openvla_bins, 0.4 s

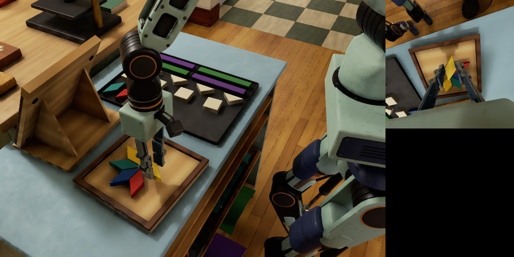R -88 79 791, 0 72 70, -51 60 -62, 31. Base. Camera 689, 0 -72 -70

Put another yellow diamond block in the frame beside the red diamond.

127 136 130 129 136 134 50 128 128 128
